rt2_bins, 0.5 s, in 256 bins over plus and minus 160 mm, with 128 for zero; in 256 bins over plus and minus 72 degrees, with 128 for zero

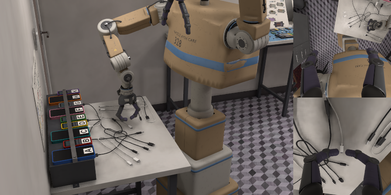R 302 -178 35, -1 3 -100, -100 0 1, 14, tips 0 -16 130, 0 15 130. L 255 125 559, 0 0 -100, 0 -100 0, 126, tips 0 75 146, 0 -74 147. Base. Camera 975 1108 870, -46 -77 -44, -85 52 -2

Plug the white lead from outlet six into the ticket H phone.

0 128 126 103 129 128 129 226 128 128 128 128 128 128 128 128 128 128 128 128 0 128 128 128 128 128 128 128 128 128
